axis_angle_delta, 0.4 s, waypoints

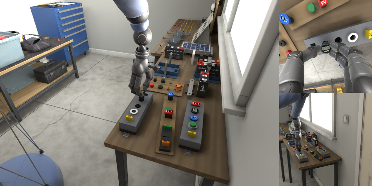R 615 -615 114, 0 0 -100, -100 -2 0, 25, tips 0 -25 176, 15 23 178, -15 23 178. Base. Camera 60 -1063 585, 63 53 -56, 64 -77 0

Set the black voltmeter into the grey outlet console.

position: -0.1 0.2 -1.4; rotation: 0.38 -0.86 0.33 2.6; gripper: 1.1; thumb: 0.0 1.4 -0.6; index: 0.0 -1.2 -0.4; middle: 0.0 -1.0 -0.4
base: 0.0 0.0 0.0
